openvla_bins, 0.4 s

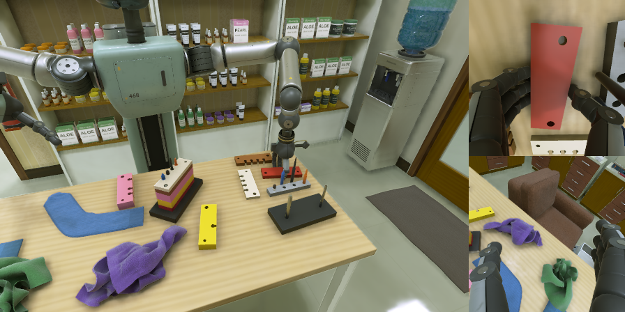R -480 -28 575, 60 77 -21, -50 16 -85, 126, tips 0 -75 145, 23 74 147, 0 74 147, -23 74 147. L 193 58 1057, 0 80 60, 7 59 -80, 47, tips 0 36 145, 23 -28 146, 0 -28 146, -23 -28 146. Base. Camera 1481, 1 -81 -58

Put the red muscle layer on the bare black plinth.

128 128 128 128 128 128 255 128 128 128 128 128 128 128 128 128 128 128 128 128 113 120 128 128 128 64 128 128 128 128 128 128 128 128 128 128 128 128 128 128 128
